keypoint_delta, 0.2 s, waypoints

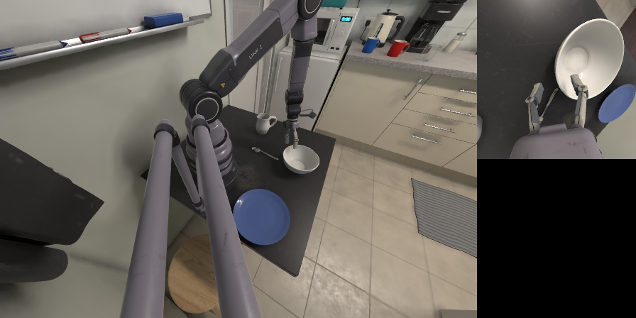R 237 488 532, 11 94 -32, 31 -34 -89, 51. Camera 565, 0 75 67, 100 0 0

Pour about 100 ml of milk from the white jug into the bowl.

R520453561402496535439492461
